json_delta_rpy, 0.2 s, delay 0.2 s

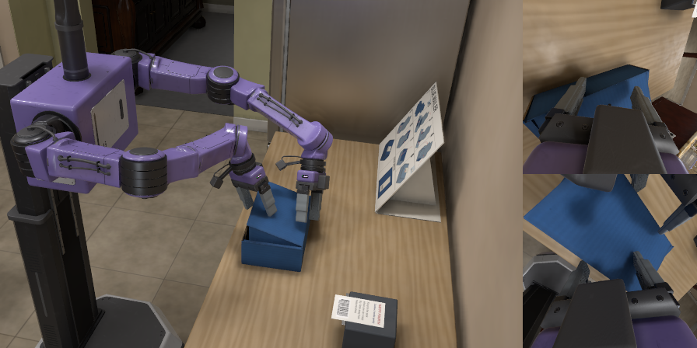R 533 -4 112, 34 1 -94, 79 -55 28, 82. L 664 8 94, 5 -51 -86, -29 -83 48, 84. Base. Camera 781 -1257 1031, -16 83 -54, 98 21 3

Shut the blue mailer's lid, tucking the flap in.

{"right": {"position": {"x": -9.9, "y": 3.7, "z": 1.1}, "rotation": {"roll": -0.6, "pitch": 3.2, "yaw": 2.0}, "grip": 1.00}, "left": {"position": {"x": 2.0, "y": 0.2, "z": 3.0}}}
